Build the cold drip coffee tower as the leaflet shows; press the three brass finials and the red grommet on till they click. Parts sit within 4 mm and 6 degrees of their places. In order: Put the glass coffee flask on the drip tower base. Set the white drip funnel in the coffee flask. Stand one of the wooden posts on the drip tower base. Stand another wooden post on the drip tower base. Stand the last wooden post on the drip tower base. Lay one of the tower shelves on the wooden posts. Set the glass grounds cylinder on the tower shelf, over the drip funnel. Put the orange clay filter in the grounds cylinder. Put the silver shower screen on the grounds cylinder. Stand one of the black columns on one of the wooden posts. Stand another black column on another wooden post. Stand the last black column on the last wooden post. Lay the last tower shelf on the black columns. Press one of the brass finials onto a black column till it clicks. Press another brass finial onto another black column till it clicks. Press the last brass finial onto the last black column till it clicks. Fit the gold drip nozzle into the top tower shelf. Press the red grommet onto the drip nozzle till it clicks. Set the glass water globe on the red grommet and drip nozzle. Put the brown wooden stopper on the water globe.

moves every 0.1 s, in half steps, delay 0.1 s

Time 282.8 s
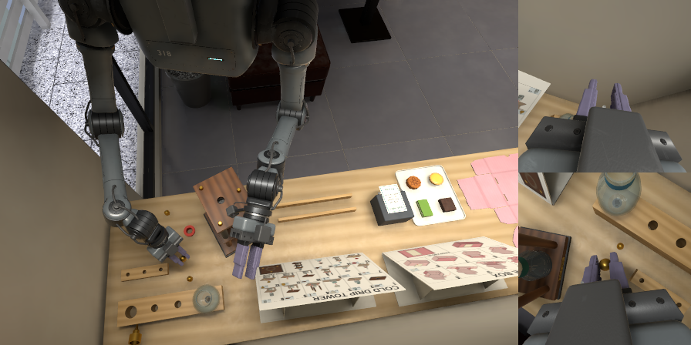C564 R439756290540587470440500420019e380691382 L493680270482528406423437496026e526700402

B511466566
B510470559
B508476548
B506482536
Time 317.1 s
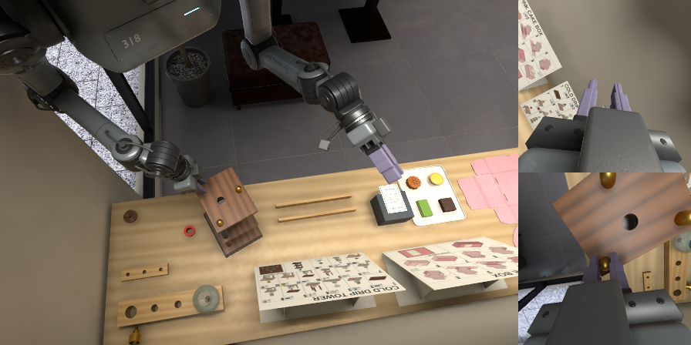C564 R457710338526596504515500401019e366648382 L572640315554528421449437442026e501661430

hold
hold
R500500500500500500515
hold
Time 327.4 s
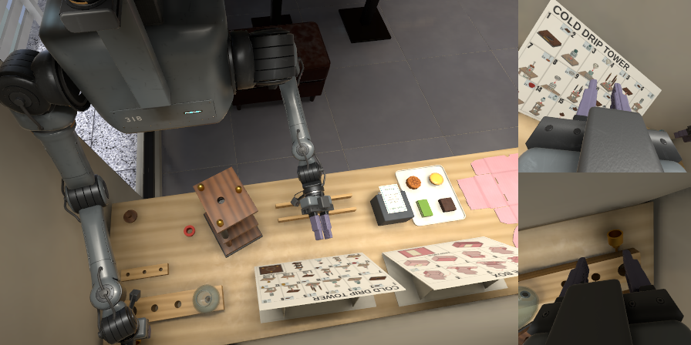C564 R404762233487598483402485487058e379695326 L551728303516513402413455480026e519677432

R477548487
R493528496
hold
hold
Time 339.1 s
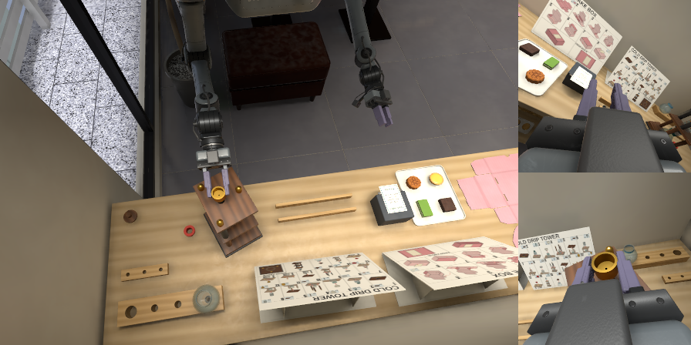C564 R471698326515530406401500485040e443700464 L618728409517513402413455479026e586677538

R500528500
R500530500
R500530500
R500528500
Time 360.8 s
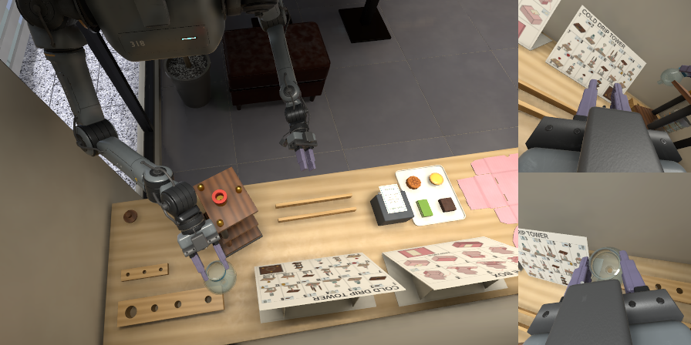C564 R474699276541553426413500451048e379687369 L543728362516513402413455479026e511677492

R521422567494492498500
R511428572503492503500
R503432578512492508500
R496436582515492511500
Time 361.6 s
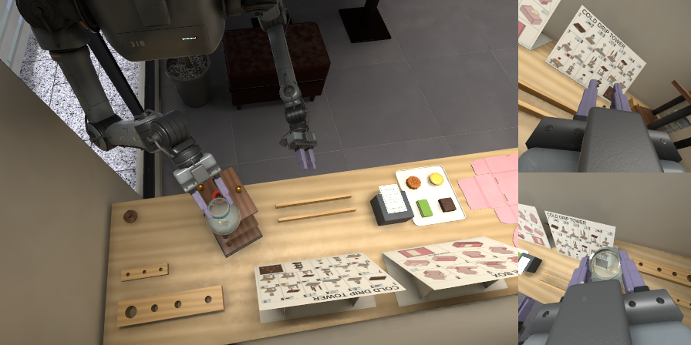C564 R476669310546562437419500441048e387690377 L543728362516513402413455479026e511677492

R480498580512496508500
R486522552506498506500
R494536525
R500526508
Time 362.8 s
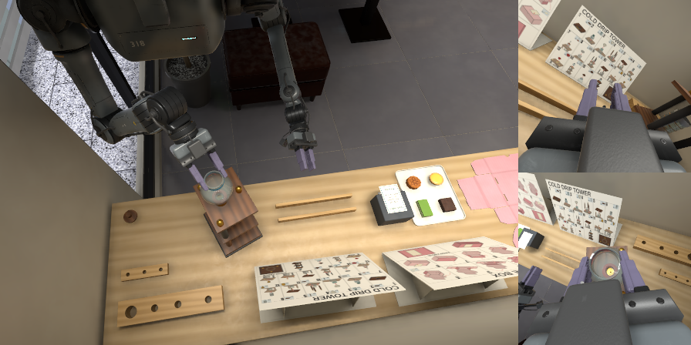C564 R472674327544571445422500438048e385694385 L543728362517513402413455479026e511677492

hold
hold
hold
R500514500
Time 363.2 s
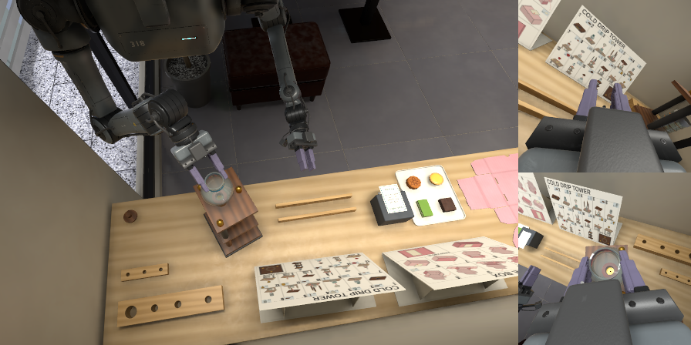C564 R472675327544571445422500438048e384694385 L543728362517513402413455479026e511677492

R500528500
R498520499
R498506499
hold
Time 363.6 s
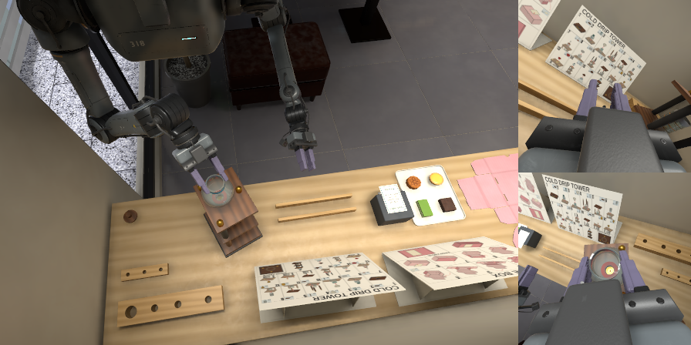C564 R472679327544571445422500438048e381695385 L543728362517513402413455479026e511677492

hold
hold
R500502500500500500516
hold
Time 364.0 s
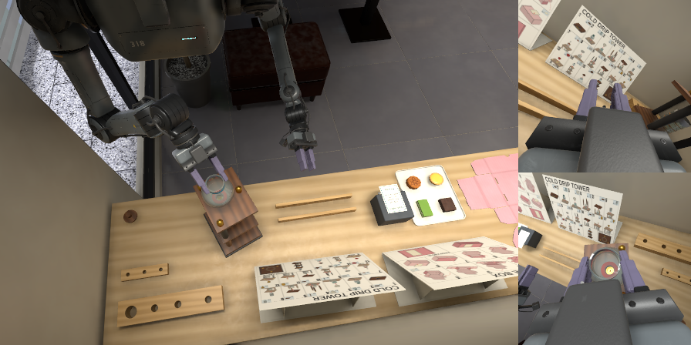C564 R472679327544571445422500438048e381695386 L543728362517513402413455479026e511677492

hold
hold
hold
hold
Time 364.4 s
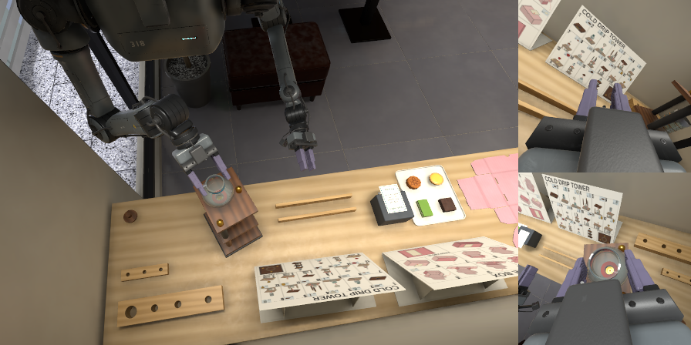C564 R472679327544571445422500438064e381695386 L543728362517513402413455479026e511677492

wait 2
R500474500
R500450500
R503438499
R500442500
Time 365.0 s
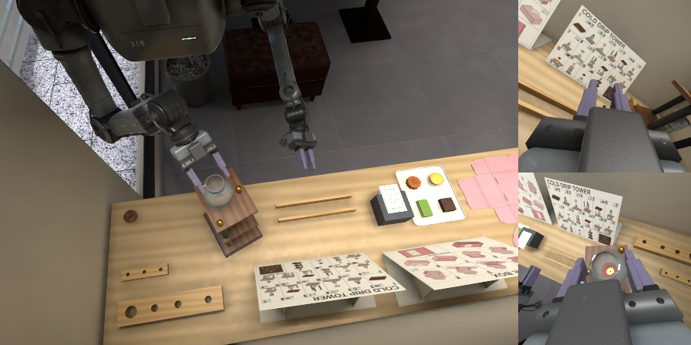C564 R472674327544571445422500437064e385694385 L543728362517513402413455479026e511677492

R500462500
hold
hold
hold
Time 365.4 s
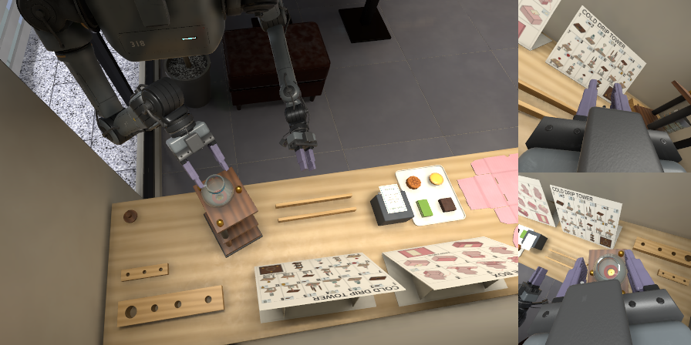C564 R472666327544571445422500438064e391693383 L543728362517513402413455479026e511677492

B499501500
B495506500
B487515500
B477525500
B469534500
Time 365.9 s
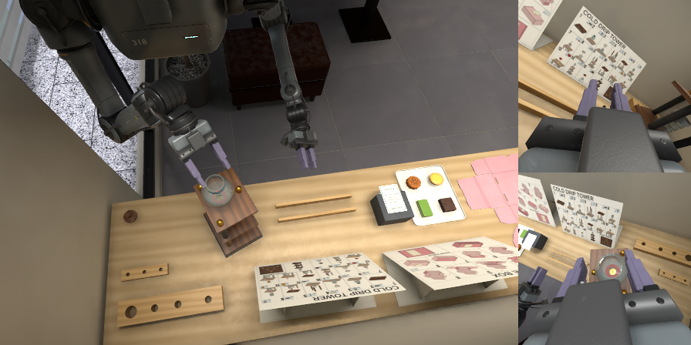C564 R474666329544571445422500438064e393693386 L545728364517513402413455479026e513677495

B464540500
B461544500
B460544500
B462542500
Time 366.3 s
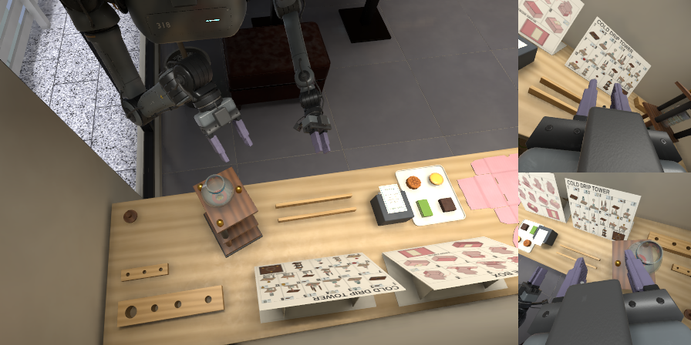C564 R489666347544571445422500438064e408693403 L559728382517513402413455479026e528677512

B466537500
B473530500
B481521500
B491510500
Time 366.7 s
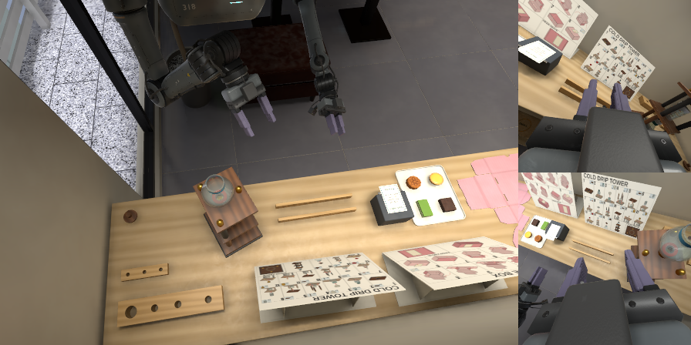C564 R503666365544571445422500438064e422692421 L574728400517513402413456479026e542677530

hold
hold
hold
hold
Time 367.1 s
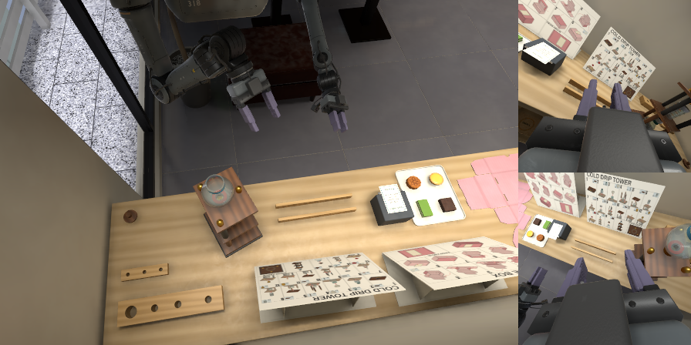C564 R505666367544571445422500438064e424692423 L576728402516513402413455480026e544677532

hold
hold
R471522493
R441544488500502500500
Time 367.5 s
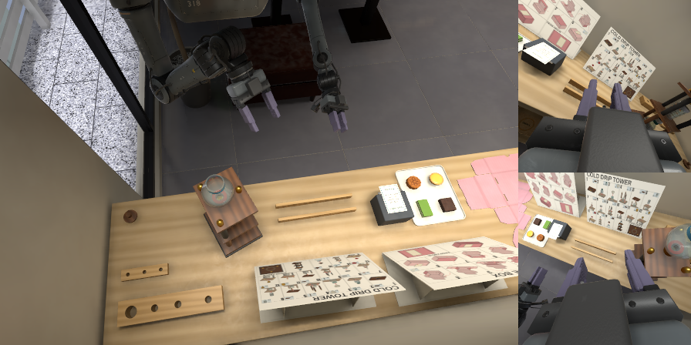C564 R505666367544571445422500438064e424693423 L576728402517513402413455479026e544677532

R419558485500510500500
R412560481500518500472
R407562476500524500500
R407564476500526500500
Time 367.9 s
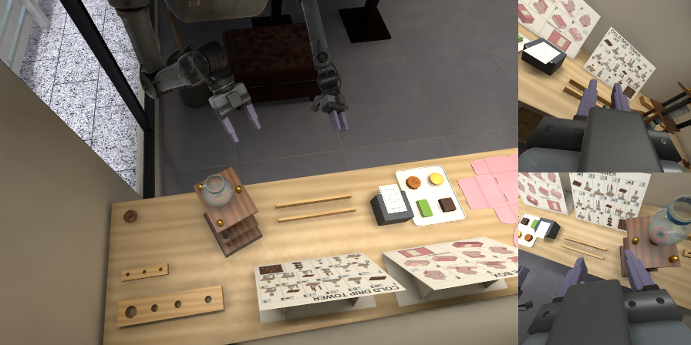C564 R489677364540571442418500443064e409697433 L576728403516513402413455479026e544677532

R406564477500522500500
R408564480500520500500
R408564480500520500500
R406564477499520502500
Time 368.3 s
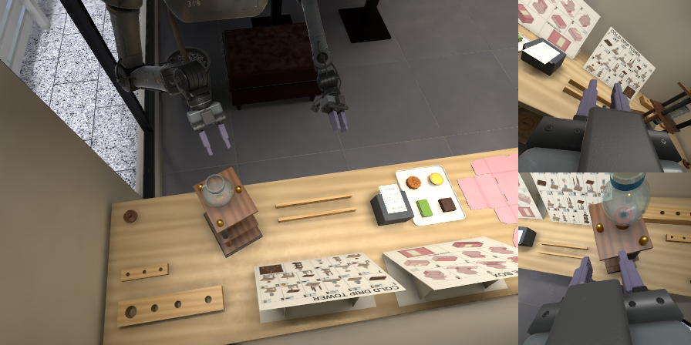C564 R469691359530571436409501458038e387696440 L576728403516513402413455479026e544677532

R408564478499518502500
R408564480500518500500
R408564480500518500500
R408566480500518500500
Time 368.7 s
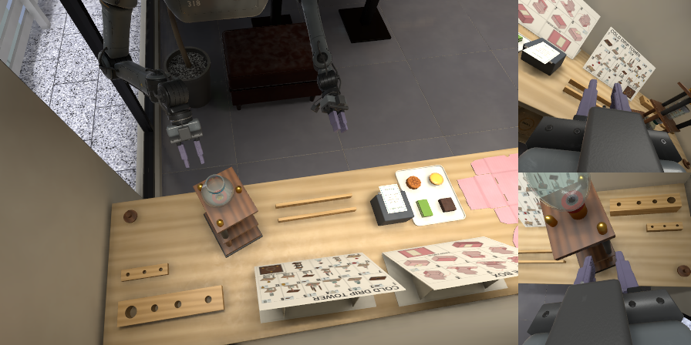C564 R448705354520571432404500472036e374693451 L576728402516513402413455479026e544677532

R408564478500516500500e471486541
R408564480500514500500e474486536
R408564480499514502500e480486531
R412566481500514500500e484488524
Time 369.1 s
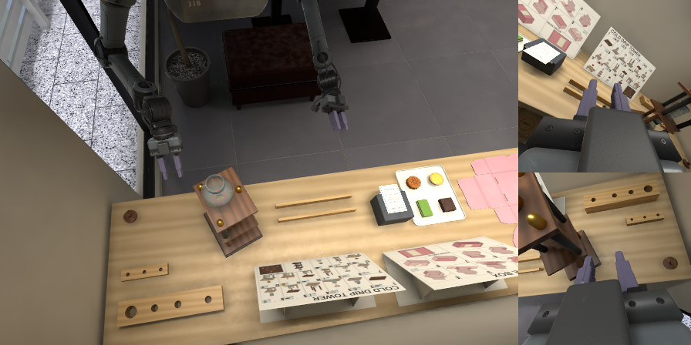C564 R428720350512571430401500483036e368690461 L576728403516513402413455479026e544677532

R412566479500512500500
R410566481500512500500
R410568481500514500500
R413570484500514500500
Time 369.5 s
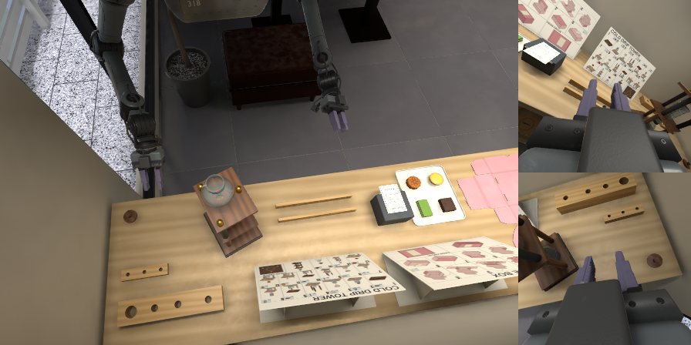C564 R408734346505571430400500493036e365688465 L576728403516513402413455479026e544677532

R415570482499516502500
R414572482499518502500
R419574483500516500500
R425578485500512500500
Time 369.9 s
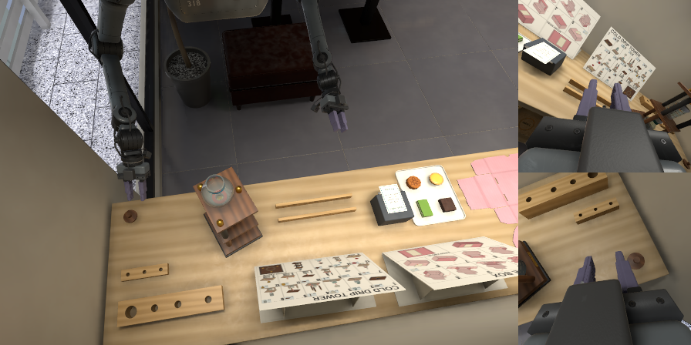C564 R389750342496571429400500505036e365688464 L576728403517513402413455479026e544677532

R433582486500508500500
R447584488
R466574494
R484554497
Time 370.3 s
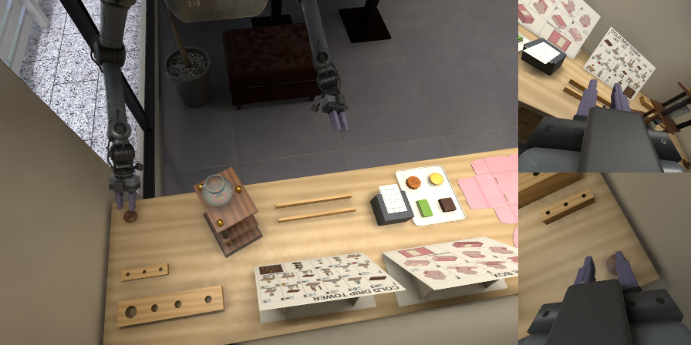C564 R374768339492571430401500511036e368690458 L576728403517513402413455479026e544677532

R496528501
hold
R500500500
hold
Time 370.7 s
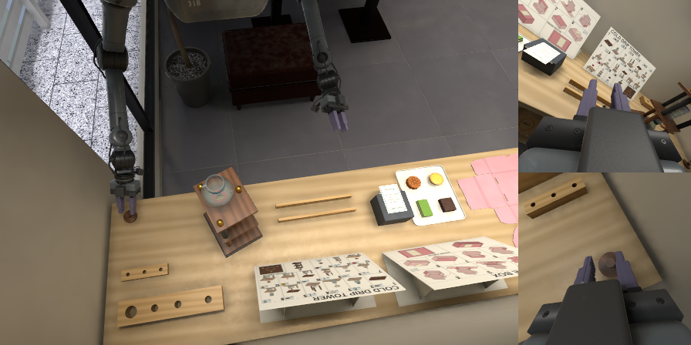C564 R372776338492571430401500511036e370691455 L576728403517513402413455479026e544677532

R500500500
hold
R498500499
hold
R499500497
hold
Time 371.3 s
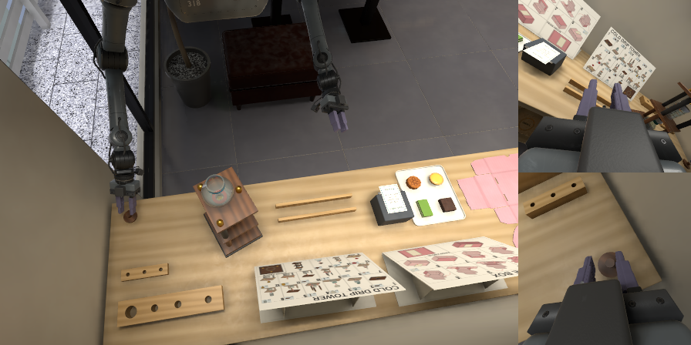C564 R372776338492571430401500511036e370691455 L576728403517513402413455479026e544677532

hold
hold
R492516498
R487532494
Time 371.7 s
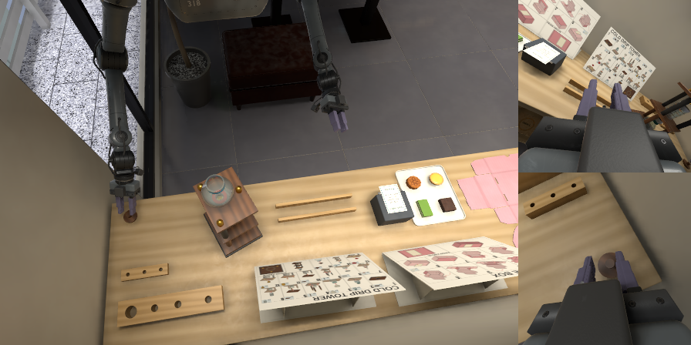C564 R372776338492571430401500511036e370691455 L576728403517513402413455479026e544677532

R492536493
R499530497
R500518500
R499506502
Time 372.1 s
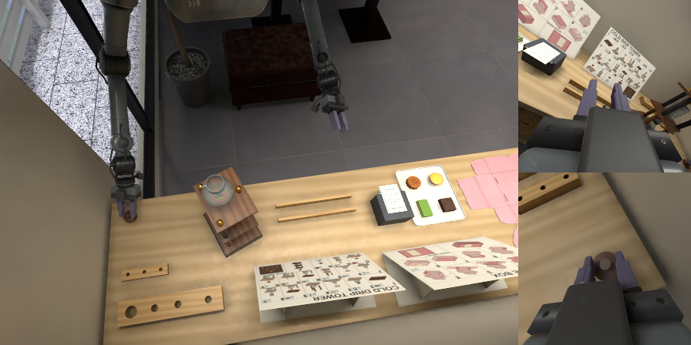C564 R370783337492571430401500511036e373693450 L576728403517513402413455479026e544677532

hold
R500500500500500500464
hold
hold
hold
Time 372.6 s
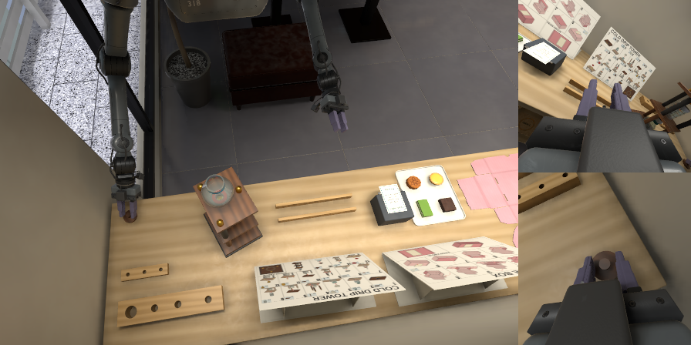C564 R370784337492571430401500511036e373693450 L576728403517513402413455479026e544677532

hold
hold
hold
hold
R502472501
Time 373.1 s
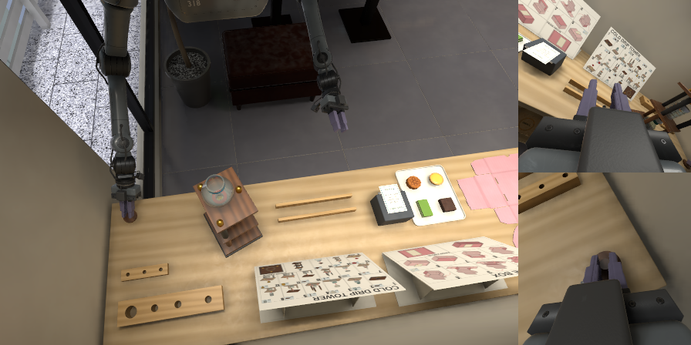C564 R370784337492571430401500511016e373693450 L576728403517513402413455479026e544677532

R504442499e468486528
R513420500
R528406496
R544402495500498500500
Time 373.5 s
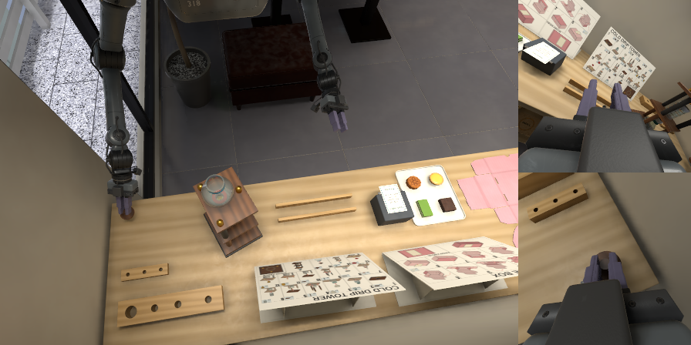C564 R372770337492571430401500511016e368690455 L576728403516513402413455479026e544677532

R552406493
R557408492498496499500
R561410492498492499500
R565414493498492499500
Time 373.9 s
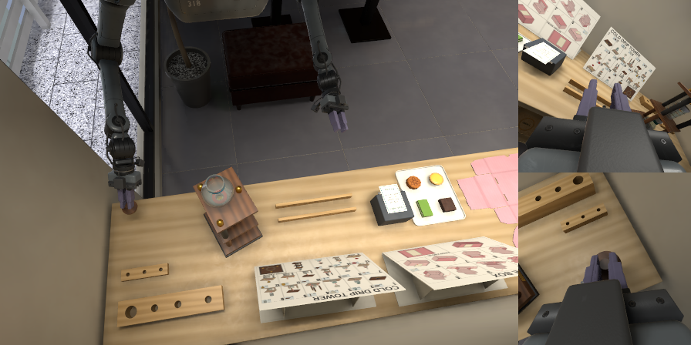C564 R384749336494570429400500509016e365689460 L576728403516513402413455479026e544677532

R569416492498492499500
R572418491498494499500
R572418491497494501500e510504476
R572418491497494501500e511506470
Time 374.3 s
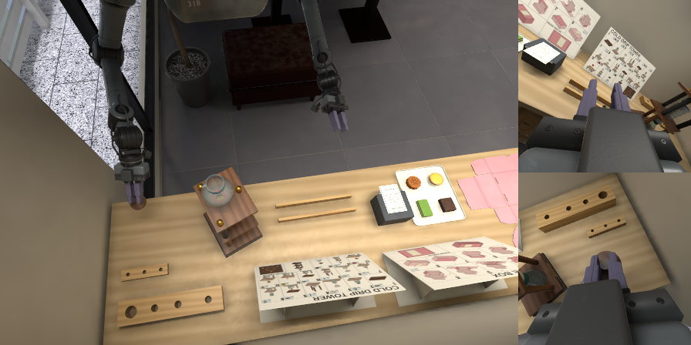C564 R399731334498570428400500503016e367690458 L576728403517513402413455479026e544677532

R571418493498494499500e519510466
R573418493500494500500
R574418491500494500500
R574418491
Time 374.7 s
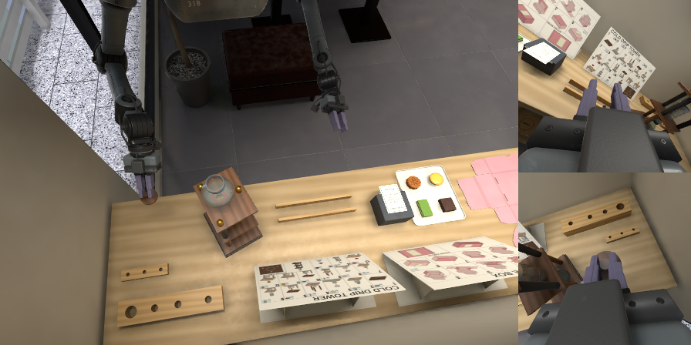C564 R415712332501569427400500499016e370691451 L576728403517513402413455479026e544677532

R573420493500496500500
R571420493500494500500
R574420491501494498500
R574420491503494499500
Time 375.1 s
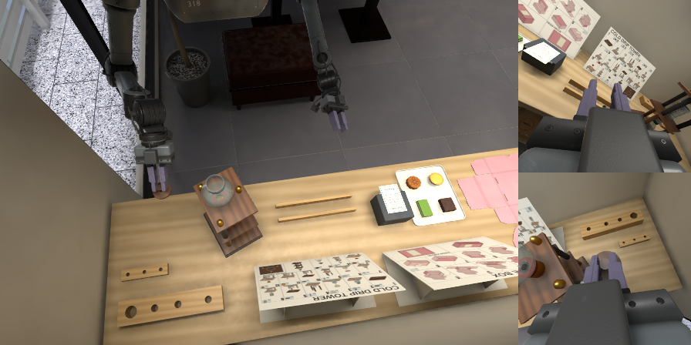C564 R431695331503569428400500495016e380694439 L576728403517513402413455479026e544677532

R574418491502494501500
R575420494502494501500
R573422493502494501500
R578424493502492501500
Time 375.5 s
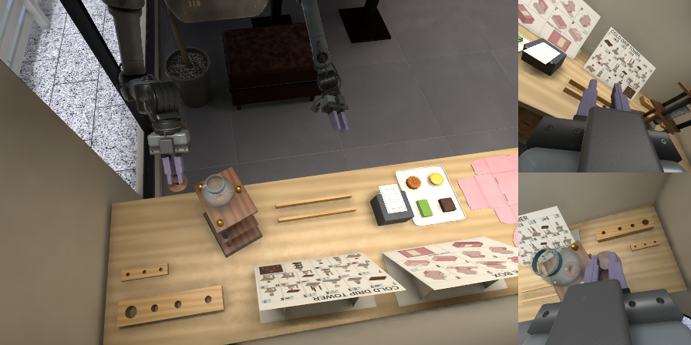C564 R447677329507570429400500491016e396694425 L576728403517513402413455479026e544677532

R582428492502492501500
R585446490500494500500
R582470492500496500500
R556506496
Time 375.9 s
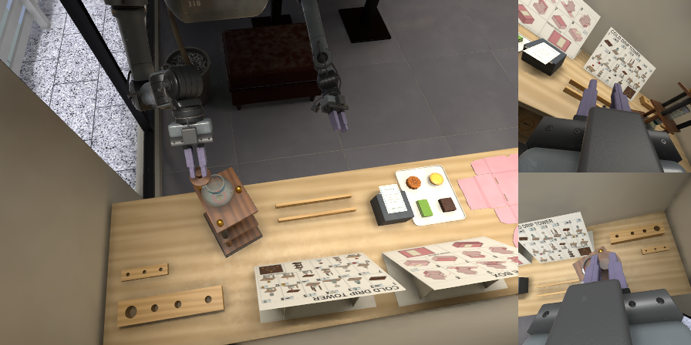C564 R466663327510570430401500486016e410687410 L576728402517513402413455479026e544677532

R528530498501498498500
R508528500
hold
hold
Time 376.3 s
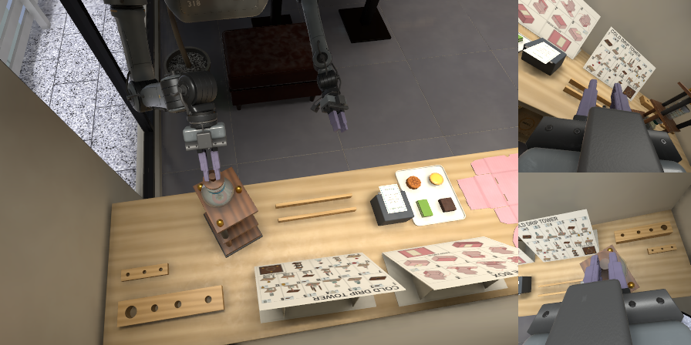C564 R471667327511571430401500485016e410685408 L576728403517513402413455479026e544677532

hold
R500508500
R500516500
R500520500
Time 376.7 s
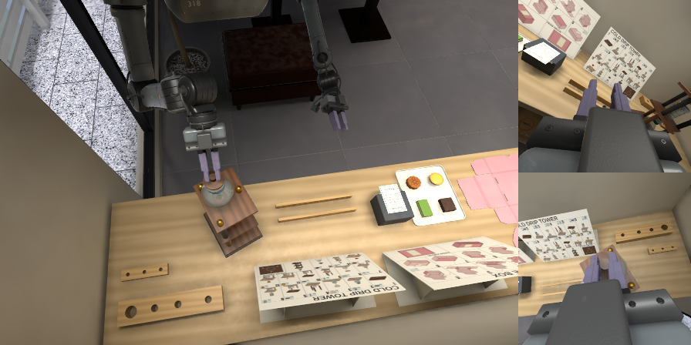C564 R471669327511571430401500485016e410686408 L576728403517513402413455479026e544677532

R500520500
hold
R500504500
hold
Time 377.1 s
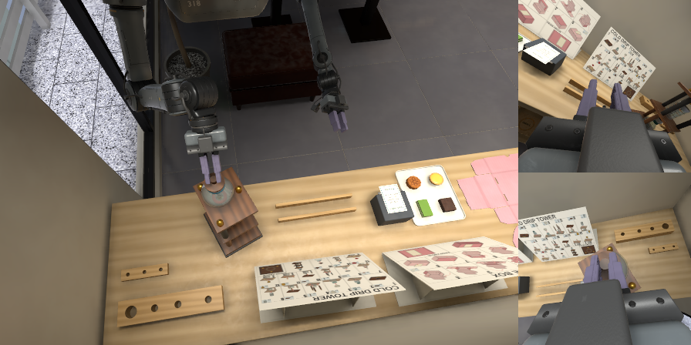C564 R471672327511571430401500485016e407686409 L576728403517513402413455479026e544677532

hold
R500502500500500500512
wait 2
R500500500
hold
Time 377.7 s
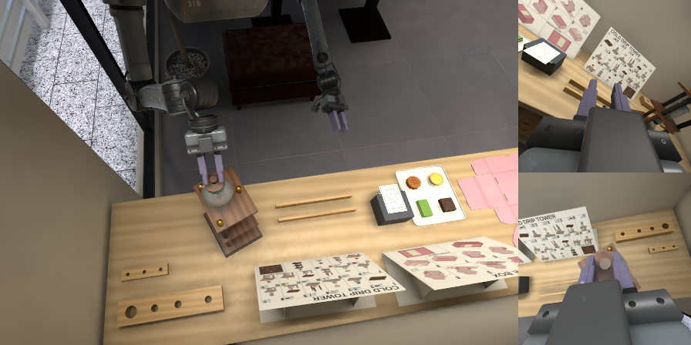C564 R471672327511571430401500485028e407686409 L576728403517513402413455479026e544677532

hold
hold
R500478500
R500456500
R494438505
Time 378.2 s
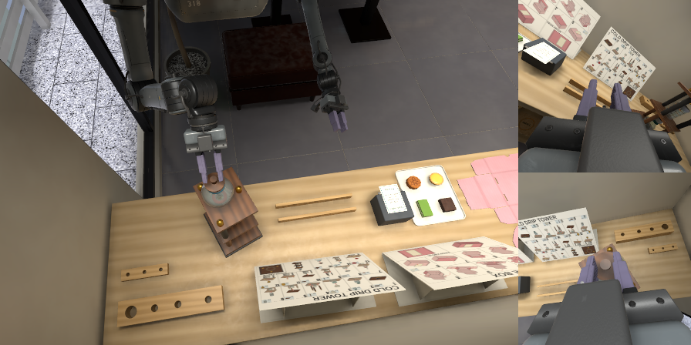C564 R471669327511571430401500485028e408686408 L576728403517513402413455479026e544677532

R486434512
R466460529496500499500
R446494546490500499500e462528541
R434520557490500499500
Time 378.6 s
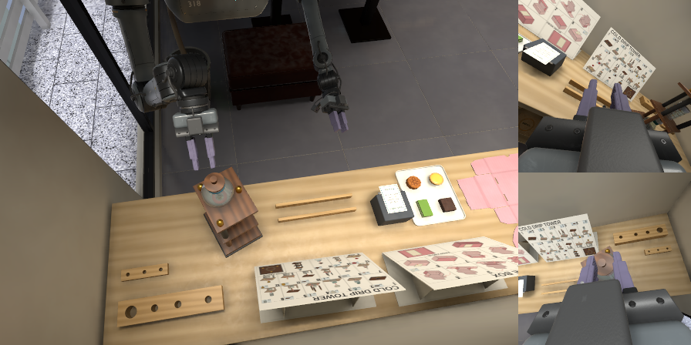C564 R466658331512569428401501484028e413686408 L576728402517513402413455479026e544677532

R434528559492500500500
R433522561502500501500
R433512561510500501500
R444508554510502501500
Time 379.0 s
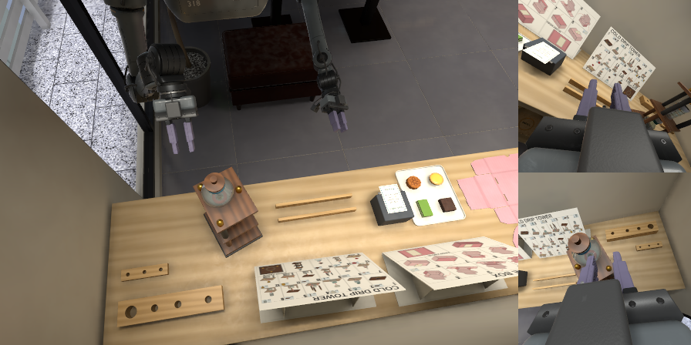C564 R451663345512567427401500484028e402694423 L576728403516513402413455479026e544677532

R456506541508502502500
R475502521
R491500508
hold
